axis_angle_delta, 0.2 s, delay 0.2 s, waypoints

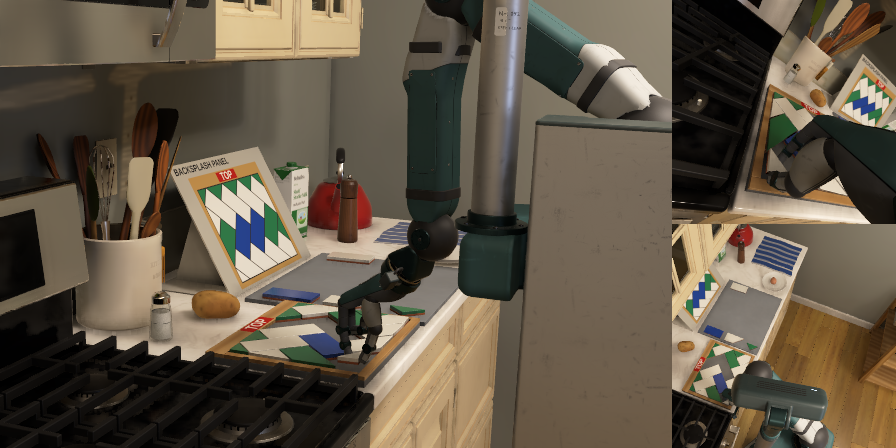R 157 412 48, -8 3 -100, 39 92 0, 7, tips 16 31 124, 16 62 126, 6 44 66. Base. Camera -1165 -19 540, 92 33 -20, 34 -94 3

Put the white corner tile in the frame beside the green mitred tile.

position: 0.3 0.1 -1.0; rotation: 0.09 0.87 0.49 0.1; gripper: 0.0; thumb: 0.1 0.4 -0.1; index: 0.0 -0.5 -0.2; middle: 0.0 0.0 0.0
base: 0.0 0.0 0.0
